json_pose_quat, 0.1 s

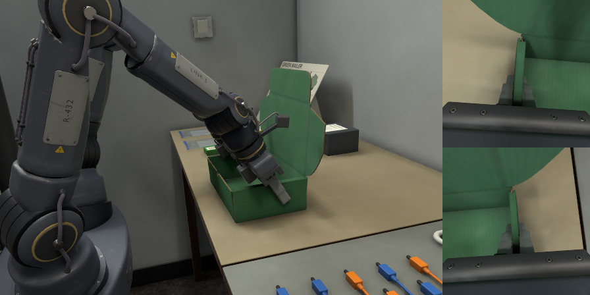R 519 -132 846, 50 -2 -87, -2 -100 1, 9. L 529 113 821, 47 -1 -88, -2 -100 0, 9. Base. Camera 235 -766 1173, 23 93 -29, 96 -26 -8
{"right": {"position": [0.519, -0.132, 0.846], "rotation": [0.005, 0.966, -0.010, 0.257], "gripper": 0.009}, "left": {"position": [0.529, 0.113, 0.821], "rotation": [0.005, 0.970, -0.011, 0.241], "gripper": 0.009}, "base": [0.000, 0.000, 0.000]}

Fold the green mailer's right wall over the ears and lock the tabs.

{"right": {"position": [0.521, -0.132, 0.840], "rotation": [0.003, 0.966, -0.011, 0.257], "gripper": 0.008}, "left": {"position": [0.529, 0.113, 0.820], "rotation": [0.004, 0.971, -0.011, 0.241], "gripper": 0.008}}
